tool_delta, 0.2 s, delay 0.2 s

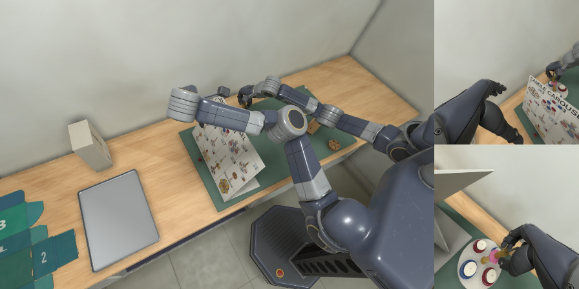R 169 820 726, 1 100 0, -53 0 85, 21, tips 15 29 124, 24 64 126, 6 65 125, -10 40 66, -22 39 59. L -44 563 471, 17 97 15, 28 10 -96, 96, tips 15 12 123, 21 -106 124, 4 -106 125, -13 -107 122, -28 -104 102. Base. Camera 981, 3 86 51, 100 -4 0

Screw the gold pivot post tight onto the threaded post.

R500501500500501408501t500500500i500500500m500500500r500500500l500500500 L500500500500500500500 B500500500
